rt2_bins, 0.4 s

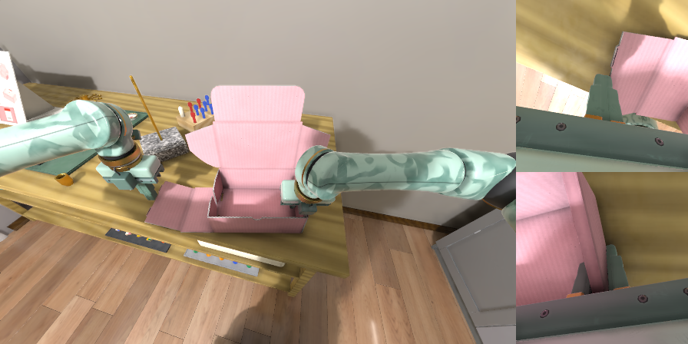R 490 -107 23, 32 1 -95, -1 -100 -2, 13. L 496 284 57, 1 2 -100, 0 -100 -2, 0. Base. Head 0 46. Camera 222 0 427, 70 0 -72, 0 -100 0

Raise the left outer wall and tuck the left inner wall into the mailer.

0 128 128 128 128 128 128 225 129 139 99 128 128 128 255 128 128 128 128 128
